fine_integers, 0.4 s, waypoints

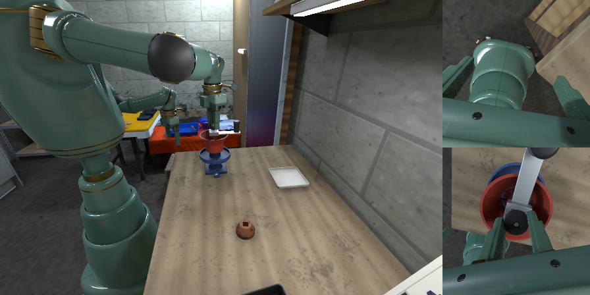R 417 -305 199, 0 0 -100, 1 -100 0, 30. L 348 -22 55, 0 0 -100, 0 -100 0, 110. Base. Camera 46 -913 473, 49 74 -46, 83 -56 -3
41720,-30470,19862,-31412,-102,74,3002,34760,-2206,5501,-31410,0,12,11000,0,0,0

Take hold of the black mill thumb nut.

41754,-30497,19912,-28614,13126,41,1500,34751,-2191,5503,-31415,0,7,11000,0,-2,1
